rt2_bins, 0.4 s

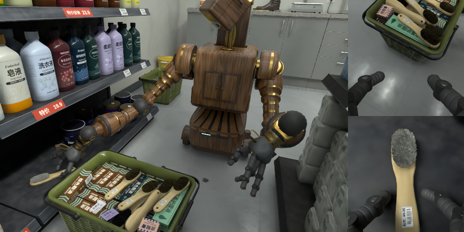R 685 -653 140, 48 -45 -75, -57 -81 12, 44, tips 0 -32 144, 23 95 136, 0 30 146, -23 90 138. L 687 147 395, 25 -60 -76, -92 -38 0, 63, tips 0 41 145, 23 -102 130, 0 -40 146, -23 -102 129. Camera 1326 134 880, -85 -28 -44, -33 94 3

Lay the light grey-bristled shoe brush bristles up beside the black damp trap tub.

0 125 126 128 128 127 127 145 128 126 128 128 130 126 128 128 128 128 133 124 128 127 128 128 128 127 126 128 128 128 128 128 128 128 128 128 128 128 128
